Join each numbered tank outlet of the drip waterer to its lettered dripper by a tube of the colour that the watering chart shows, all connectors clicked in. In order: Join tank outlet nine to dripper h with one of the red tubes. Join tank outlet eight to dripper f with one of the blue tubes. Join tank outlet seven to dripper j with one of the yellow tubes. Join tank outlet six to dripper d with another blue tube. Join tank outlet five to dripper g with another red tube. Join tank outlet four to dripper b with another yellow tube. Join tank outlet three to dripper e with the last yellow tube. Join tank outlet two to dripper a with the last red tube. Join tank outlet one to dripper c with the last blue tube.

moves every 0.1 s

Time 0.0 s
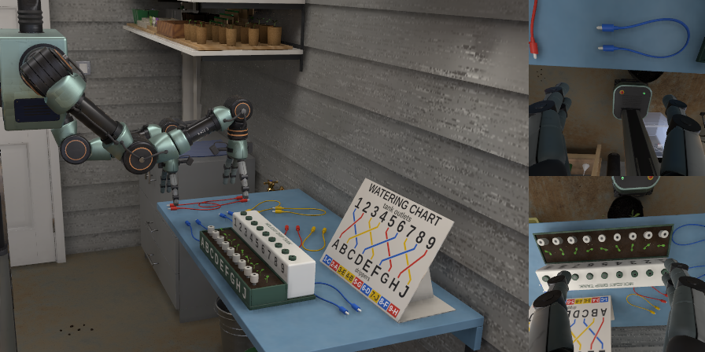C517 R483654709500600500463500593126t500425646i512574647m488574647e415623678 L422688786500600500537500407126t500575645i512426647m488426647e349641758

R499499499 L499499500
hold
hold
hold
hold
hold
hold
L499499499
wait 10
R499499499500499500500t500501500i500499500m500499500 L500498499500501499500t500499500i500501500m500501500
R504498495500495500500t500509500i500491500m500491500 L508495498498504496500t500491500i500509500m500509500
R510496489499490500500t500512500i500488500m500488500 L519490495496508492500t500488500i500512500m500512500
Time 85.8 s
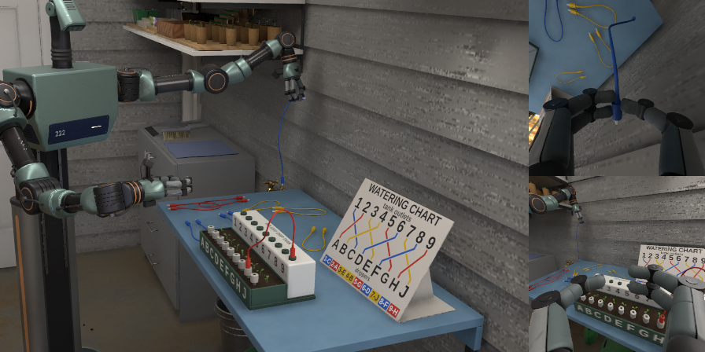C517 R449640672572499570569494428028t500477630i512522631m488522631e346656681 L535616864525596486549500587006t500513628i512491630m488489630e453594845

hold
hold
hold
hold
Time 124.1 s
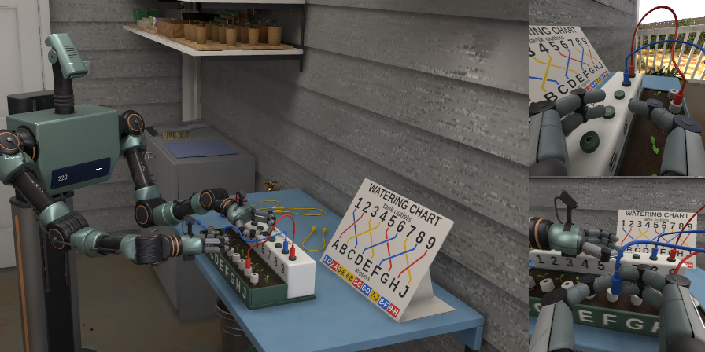C517 R480685680586506550550490414006t500487629i512509630m488511630e361687693 L505683696571517432430513430028t500523630i512478631m488478631e406703782

R519504517499499500500 L472496551
R513502514 L474496546
R507501508 L479497538
L486498527
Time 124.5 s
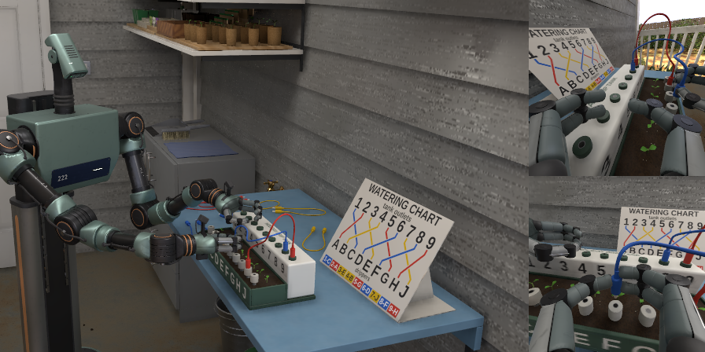C517 R486687686586507551551489415006t500487629i512509630m488511630e366682694 L495682715571517432430513430027t500523630i512478631m488478631e399710798

L493499514
R498499499500500501500
hold
L499499500
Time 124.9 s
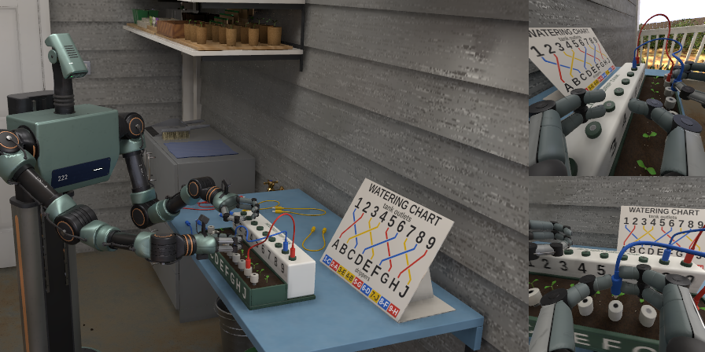C517 R486687685586507551551490415006t500487629i512509630m488511630e366682694 L494682718571517432430513430027t500523630i512478631m488478631e399711803

hold
hold
R499501500
R499503499
R498505499
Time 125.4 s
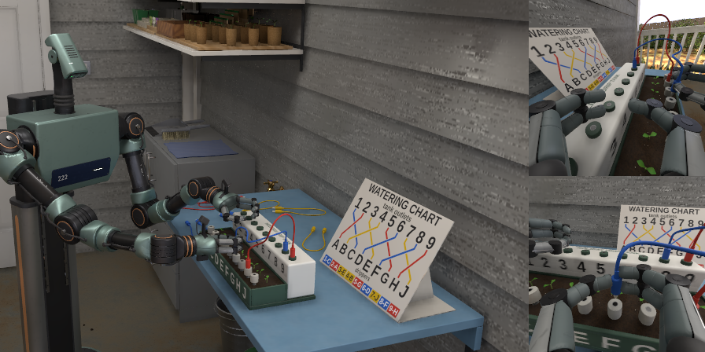C517 R486688685586508551551490415006t500487629i512509630m488511630e366682694 L494682719571517432430513430027t500523630i512478631m488478631e399711803

R498506500
R498507501
R499506501
R499507500
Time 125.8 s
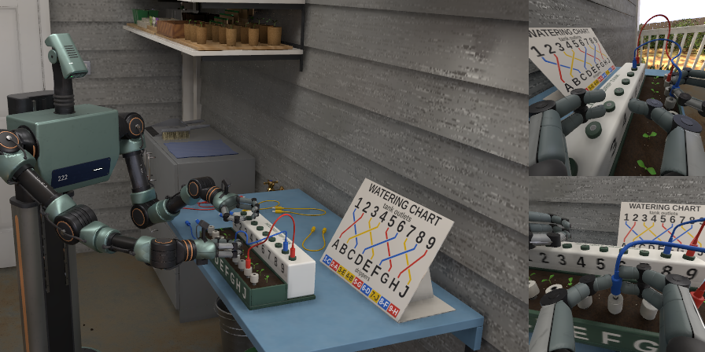C517 R486691685586507551551490415006t500487629i512509630m488511630e366682694 L494682719571517432430513430027t500523630i512478631m488478631e399711803

R499507500500500501500
R498508500
R499510500
R499512500499501501500
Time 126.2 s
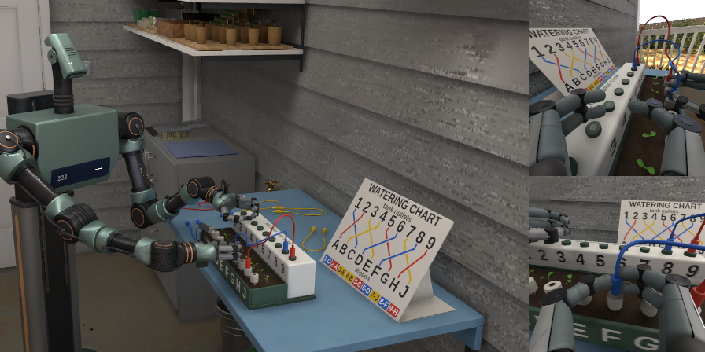C517 R486693685586508551551490415006t500487629i512509630m488511630e366681693 L493682719571517432430513430027t500523630i512478631m488478631e399711803

R499512500499501502500
R499513501499500503500
R499514500499500503500
R499511500501500500500
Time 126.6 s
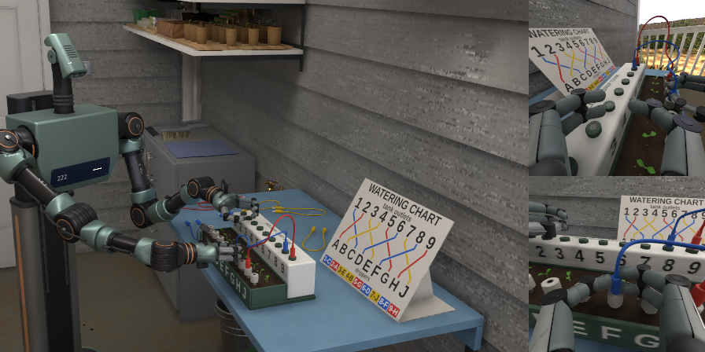C517 R487694685586510550551490415006t500487629i512509630m488511630e367680693 L493682719571517432430513430027t500523630i512478631m488478631e399711803

R497510499502500498500
R497507499
R498503499500500501500
hold
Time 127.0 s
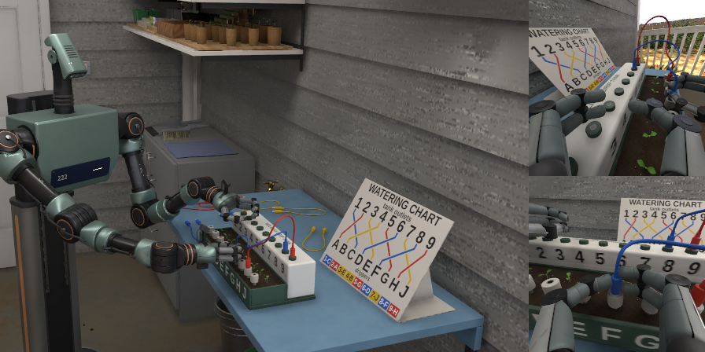C517 R487694685586508550551490415006t500487629i512509630m488511630e366680693 L494682719571517432430513430027t500523630i512478631m488478631e399711802

R497503499
hold
R498503500
Rm500488494 L498498499
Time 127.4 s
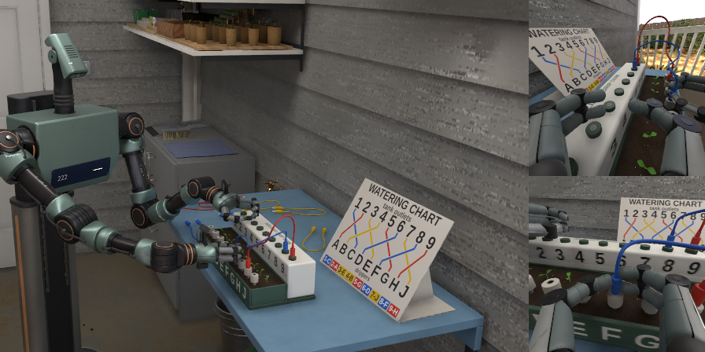C517 R487694685586508550551490414006t500487629i512509630m488511630e366681693 L494682719571517432430513430027t500523630i512478631m488478631e399711803

R498501500t500509494i500494496m500493496 L491492497499503499500
R498499500t500500499i500503499m500502499 L482484494497506498500
R494498497t500494501i500509500m500508500 L471474491494509497500
R489497493500500499500t500493501i500510500m500509500 L462465488492512496500
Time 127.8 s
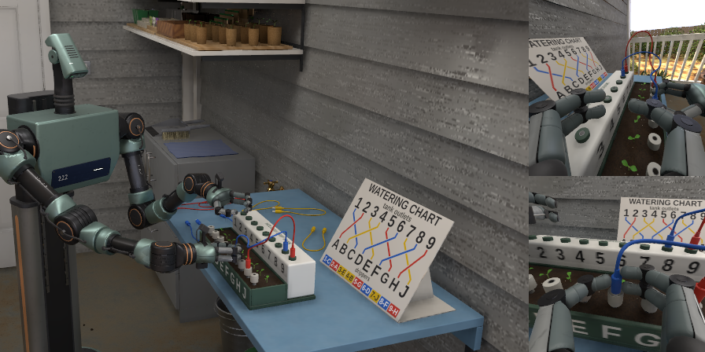C517 R486694684586509550551490414015t500483630i512515630m488515630e366682693 L485674716565511425424511436027t500523630i512478631m488478631e396711802

R482495489t500493501m500507501 L456457484490516495500
R476494487t500497500i500503501m500503501 L458455478490518494500
R468494483t500500499 L468456467489522494500
R463493478500500501500 L479459456489526495500
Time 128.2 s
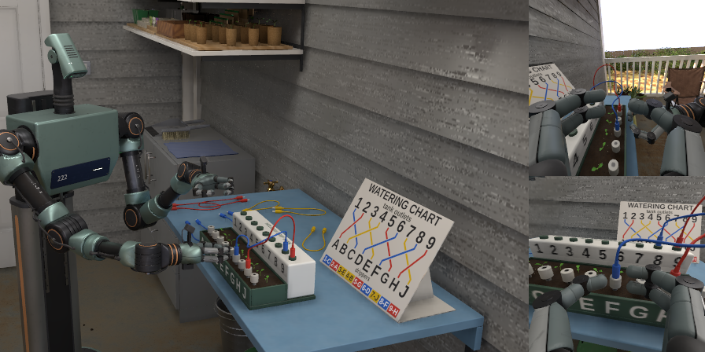C517 R475692678586508550551490414023t500479629i512520631m488520631e359688693 L470656705543495410410509457027t500523630i512478631m488478631e394711795

R465490474499500507500 L492459449489528497500
R472484473498501513500 L500457448489528498500
R489476475497504521500 L507453454488526499500
R504469477496508527500 L510448462486524499500
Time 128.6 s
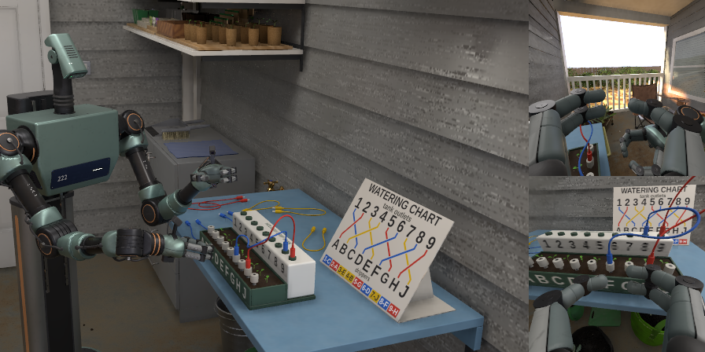C517 R466686667584529546548499412023t500480629i512519631m488520631e354691688 L469638684507479402401507492027t500523630i512478631m488478631e412701782

R511458479496513530500 L510446472485521500500
R508453482496517529500 L508451480485518500500
R501447484496520526500 L503466488487514500500
R496447487496523524500 L498482493490509500500
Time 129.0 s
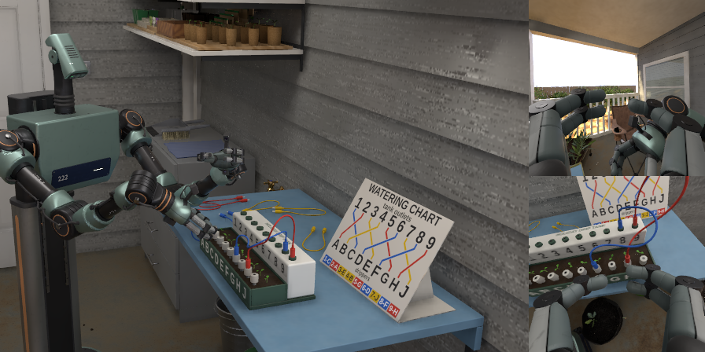C517 R469668659575562525524509403023t500480629i512519631m488520631e367674684 L471622677484461409401508514027t500523630i512478631m488478631e426687773

R492452489496525523500 L496494498495504500500
R490459492496526521500
R488465495496525519500
R487471497497523517500 L500500500
